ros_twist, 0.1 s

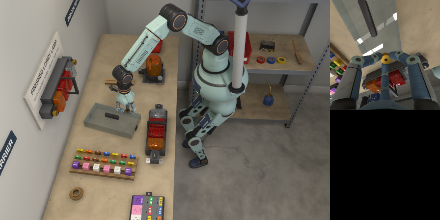R 508 220 123, 1 -1 -100, -97 -24 -1, 20, tips 0 -16 146, 17 9 146, -16 9 146. Base. Camera 539 1276 1323, -14 -64 -76, -98 22 0

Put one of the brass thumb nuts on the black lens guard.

twist: {linear: {x: -0.094, y: 0.228, z: 0.011}, angular: {x: 0.04, y: -0.04, z: 0.52}}
gripper: {position: 0.005}
thumb: {thumb_x: 0.000, thumb_y: 0.000, thumb_z: 0.000}
index: {index_x: 0.000, index_y: 0.000, index_z: 0.000}
middle: {middle_x: 0.000, middle_y: 0.000, middle_z: 0.000}
cmd_vel: {linear: {x: 0.000, y: 0.000}, angular: {z: 0.00}}
